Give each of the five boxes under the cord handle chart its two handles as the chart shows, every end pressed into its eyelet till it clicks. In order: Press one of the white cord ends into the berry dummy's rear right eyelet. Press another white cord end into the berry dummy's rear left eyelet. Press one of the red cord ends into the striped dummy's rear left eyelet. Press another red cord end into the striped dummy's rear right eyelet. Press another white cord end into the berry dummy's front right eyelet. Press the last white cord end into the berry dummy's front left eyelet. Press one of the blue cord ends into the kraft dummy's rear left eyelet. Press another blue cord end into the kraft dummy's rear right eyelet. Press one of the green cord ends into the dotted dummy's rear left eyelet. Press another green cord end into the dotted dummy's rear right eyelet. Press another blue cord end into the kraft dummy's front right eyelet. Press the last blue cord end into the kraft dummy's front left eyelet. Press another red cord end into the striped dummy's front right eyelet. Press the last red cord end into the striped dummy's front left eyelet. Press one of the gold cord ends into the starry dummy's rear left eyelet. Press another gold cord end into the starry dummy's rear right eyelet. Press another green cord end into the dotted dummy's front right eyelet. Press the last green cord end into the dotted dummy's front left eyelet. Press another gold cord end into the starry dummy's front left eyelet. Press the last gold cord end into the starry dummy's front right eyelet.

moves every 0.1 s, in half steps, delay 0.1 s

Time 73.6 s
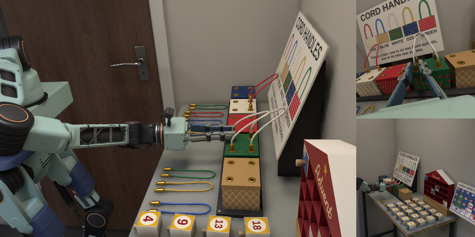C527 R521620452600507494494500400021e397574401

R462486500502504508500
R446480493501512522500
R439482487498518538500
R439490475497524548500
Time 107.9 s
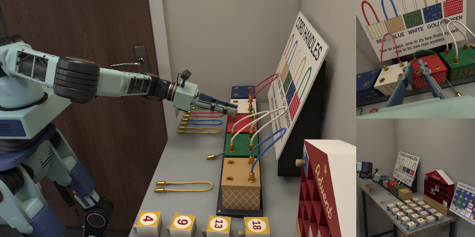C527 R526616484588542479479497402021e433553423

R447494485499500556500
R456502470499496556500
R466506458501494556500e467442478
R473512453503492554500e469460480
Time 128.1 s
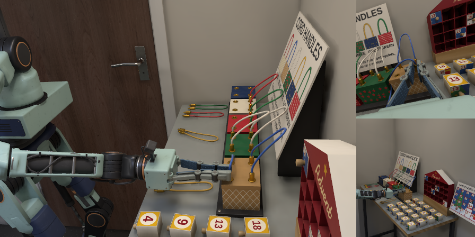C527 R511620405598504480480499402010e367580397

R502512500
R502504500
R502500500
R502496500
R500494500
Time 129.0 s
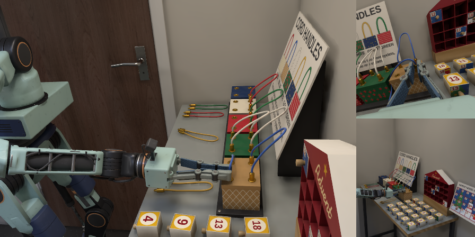C527 R511620405598507480480499402010e367578396

R500504500
hold
hold
hold
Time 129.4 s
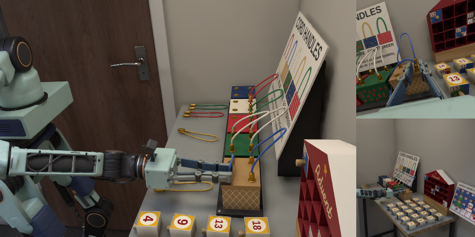C527 R512621405598506480480500402020e367579396

hold
R484494505502500504500
R470486510502504508500
R463480518505512520500
R468486530510518534500
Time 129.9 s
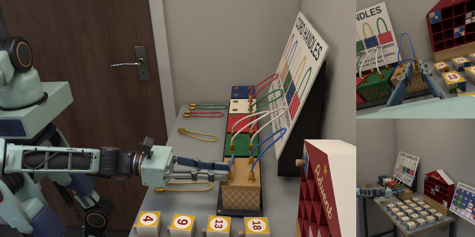C527 R507619407597511478477500403021e366570394

R472494542514522543500
R477500547515522545500
R483502553517524547500e597376521
R487504553518524545500e600390535
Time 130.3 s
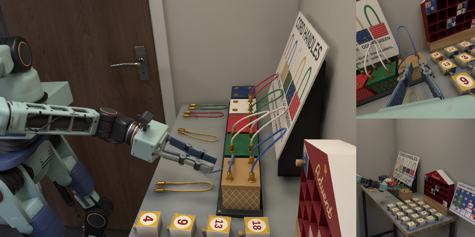C527 R501617415585541466462501407021e382543395

R491506555520524545500e592410541
R493506554522524543500
R493506554524524541500
R493508552526526541500
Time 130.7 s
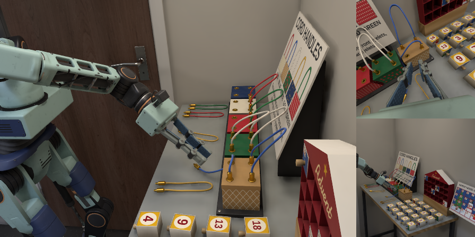C527 R500617426561570462446501416021e399528404

R495512550528526541500
R495514548530524536500e549506523
R495518546532524534500e545528516
R492522544534524534500
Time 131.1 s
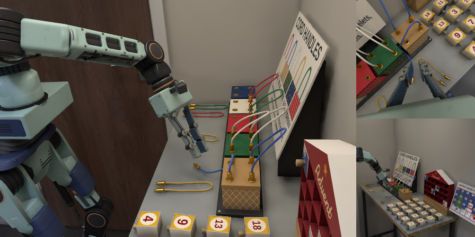C527 R498620437531590470431500428021e411528409

R494526542536524532500
R494528540536524530500
R496526532531520524500
R495522524525514519500
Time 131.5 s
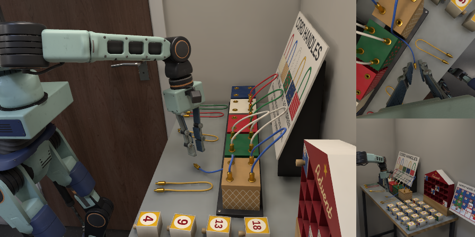C527 R497625446506600492419500441021e418537412

R497516516519512513500
R497512510512508507500
R498506506508504504500
R500504504504502502500
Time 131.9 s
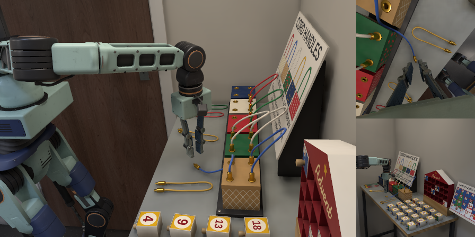C527 R496629449497600505415500448021e419542412

hold
hold
hold
R504510494500502500500
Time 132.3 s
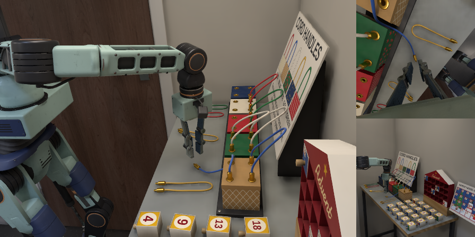C527 R496629450496600506414500448021e420542412

R507522490
R509534485498502500500
R509540485498502498500e504526500
R505540490e502528498
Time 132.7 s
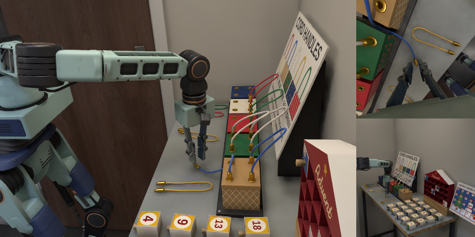C527 R498636447497600505414500449021e421546412

R502534494
R500524500
R500514502
R500506500
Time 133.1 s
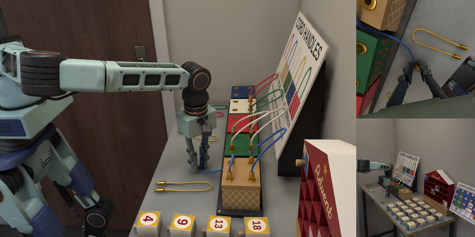C527 R499641446497600505414500450021e421549412

hold
R500506500500502500490
R500506500500502500490
R500506500500500500490
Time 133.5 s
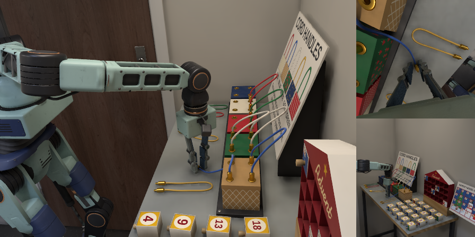C527 R498641446497600505413500451015e421549412

R502504502502498500485
hold
R500504502500500500500
hold
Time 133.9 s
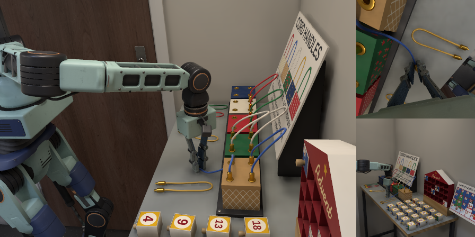C527 R499641446497600505413500450010e421549412

hold
hold
hold
R500486498498498498500
R500466494494494494500
